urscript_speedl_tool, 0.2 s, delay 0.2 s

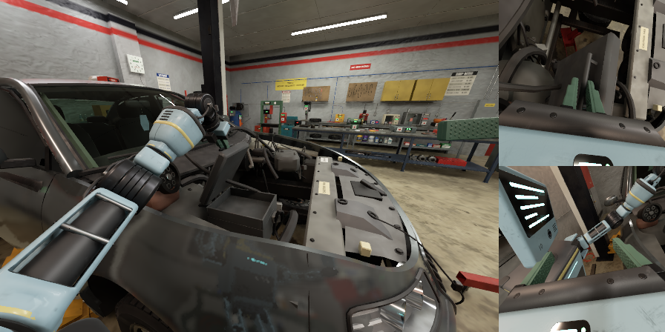R 211 10 118, -100 7 4, 6 22 97, 110. L -103 162 676, 26 80 54, 92 -4 -39, 16. Camera 1438, 0 34 94, 100 0 0

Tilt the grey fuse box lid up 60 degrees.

speedl(in_tool([0.000, 0.000, 0.000, 0.00, 0.00, 0.00]), a=5) # right
rq_move(0) # right
speedl(in_tool([-0.005, -0.003, -0.077, 0.00, 0.00, 0.00]), a=5) # left
rq_move(219) # left
